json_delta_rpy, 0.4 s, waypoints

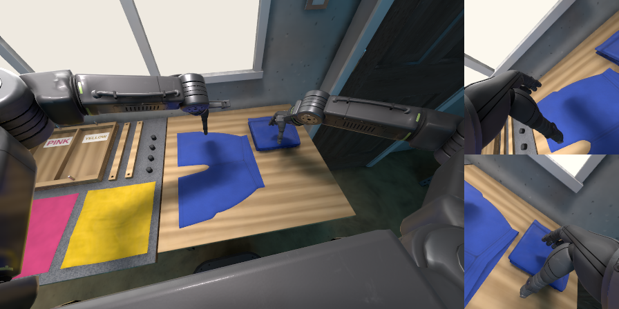R 523 -261 145, -4 16 -99, 100 -5 -5, 81, tips 13 -10 103, 18 89 104, 3 90 105, -11 90 102, -24 88 86. L 569 -6 202, 0 0 -100, -100 0 0, 81, tips 13 10 103, 18 -89 104, 3 -90 105, -11 -90 102, -24 -88 86. Base. Head -11 54. Camera 126 -16 606, 57 -12 -81, -20 -98 0

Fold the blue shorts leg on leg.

{"right": {"position": {"x": 31.8, "y": 29.8, "z": 20.7}, "rotation": {"roll": -9.5, "pitch": -2.6, "yaw": 3.7}}, "left": {"position": {"x": -0.3, "y": -0.3, "z": -0.4}}, "base": {"forward": -0.2, "left": 0.1, "turn_left": 0.0}}
